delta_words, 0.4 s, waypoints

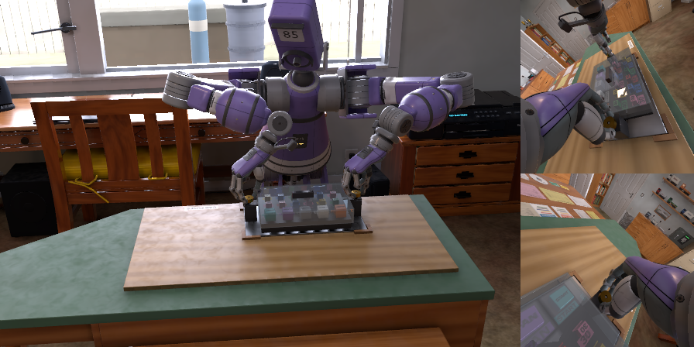R -49 695 1384, 0 100 0, -92 0 -39, 17, tips 12 29 124, 24 61 125, 6 61 125, -10 43 56. L 252 694 1403, 0 100 0, 92 0 40, 17, tips 13 -30 124, 24 -63 125, 6 -62 125, -10 -43 56. Base. Camera 1633, -1 41 91, 100 2 0

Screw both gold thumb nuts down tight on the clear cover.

R right 1 up 3 near 1 ccw 22 open 6t501495500i500503500m500503500r500499500 L left 1 up 2 away 4 tipaway 1 ccw 22 open 5t500502499i500497500m500496500r500501501 B500500500
